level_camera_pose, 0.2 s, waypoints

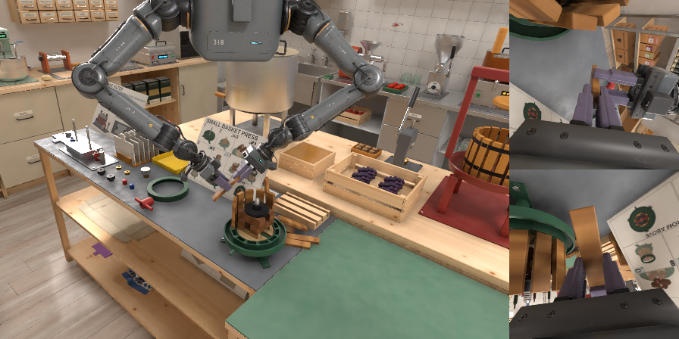R -68 655 1124, 69 71 16, -23 0 97, 29. L -30 626 1134, -69 70 -17, -68 -71 -16, 12. Base. Camera 817, 3 46 89, 100 -5 0
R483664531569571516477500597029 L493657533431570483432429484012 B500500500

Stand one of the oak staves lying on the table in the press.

R483664531568572516477501597046 L493657533431571484431430484006
